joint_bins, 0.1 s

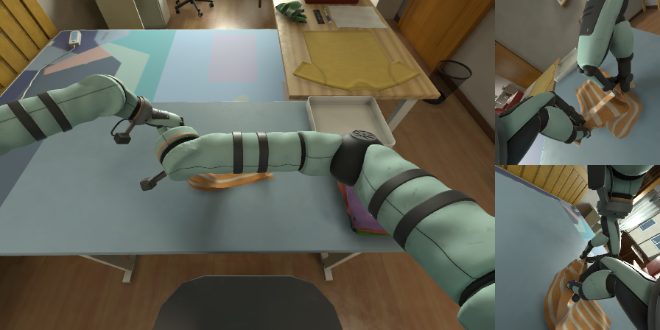R joints 75 7 -71 91 62 -100 105, 428 156 902, 0 0 -100, 93 37 0, 0, tips 22 44 102, 14 47 104, 4 33 100. L joints 62 64 -63 96 113 -56 -16, 515 195 902, 0 0 -100, -40 91 0, 0, tips 13 -28 106, 18 -39 105, 4 -41 106. Torso joints 258. Base. Head 0 50. Camera 126 2 1371, 55 0 -83, 0 -100 0

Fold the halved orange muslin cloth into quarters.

127 128 127 129 127 128 129 0 128 128 128 128 128 128 128 128 128 127 128 128 129 127 129 128 0 128 128 128 128 128 128 128 128 128 128 128 128 128 128 128
